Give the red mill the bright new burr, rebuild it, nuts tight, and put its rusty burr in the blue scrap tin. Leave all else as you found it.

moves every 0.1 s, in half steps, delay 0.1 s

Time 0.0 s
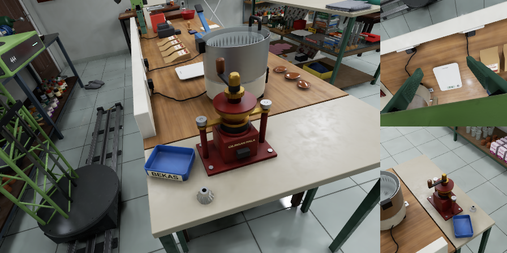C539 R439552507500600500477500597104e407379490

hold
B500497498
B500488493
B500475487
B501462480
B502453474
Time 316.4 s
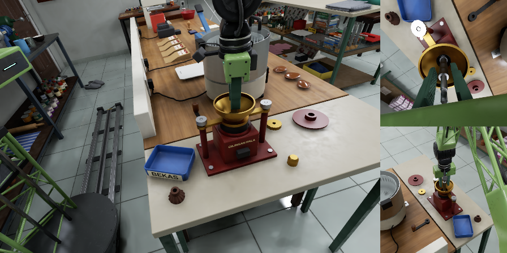C539 R519575358500600500507500600031e462411362

hold
R500474500
R500444500
R500416500
R500410500
R506424503
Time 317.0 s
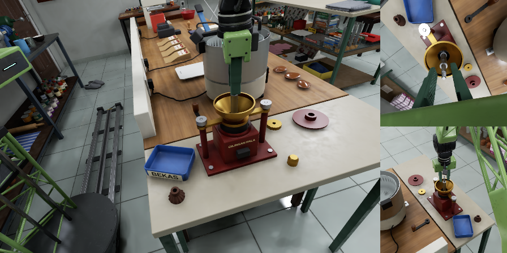C539 R519560358500600500507500600031e455400362

R513448507
R537480516
R560504524
R576526530500502500500
R583544534500502500514
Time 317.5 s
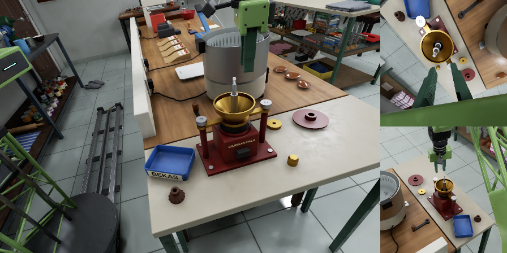C539 R531555363500600500507500600031e457403365

R585554536499502499500
R583558534499502499500
R582558533500504500500
R582562533501504499500
R579566533
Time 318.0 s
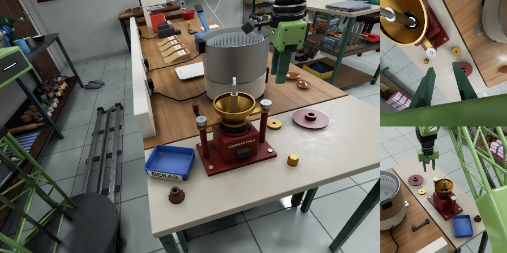C539 R553570372499600500510500599045e471426371

R577566532500502497500
R576566530499504499500
R576570530
R573572530501502499500
R572574529501502499500
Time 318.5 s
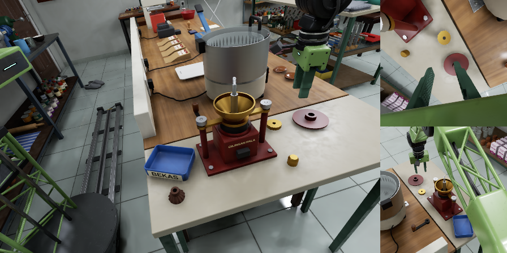C539 R573588380499600500512500599045e483453377

R567576528
R562578525500502497500
R543568519
R524552509
R510528504
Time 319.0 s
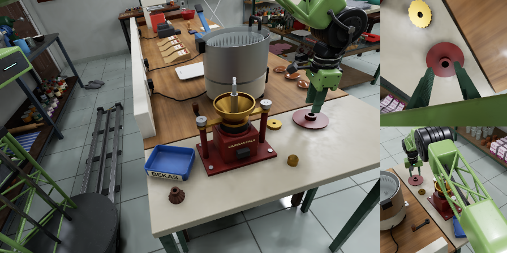C539 R587606385500600500514500599045e489481380

R504510501500502500500
hold
hold
R500516500
R499532499
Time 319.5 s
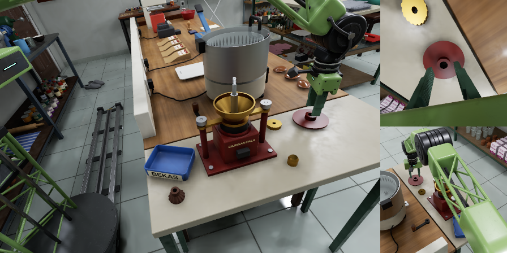C539 R587608385500600500515500599045e490483380

R499540499
R500532500
R500518500
hold
R500500500
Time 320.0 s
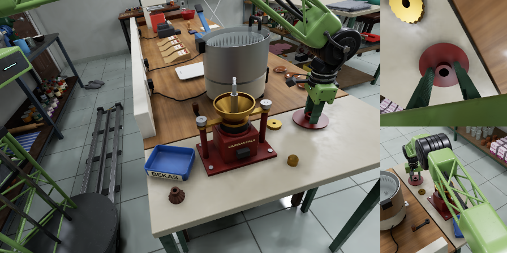C539 R587615385500600500515500599045e490489380

R500500500500500500478
hold
hold
hold
hold
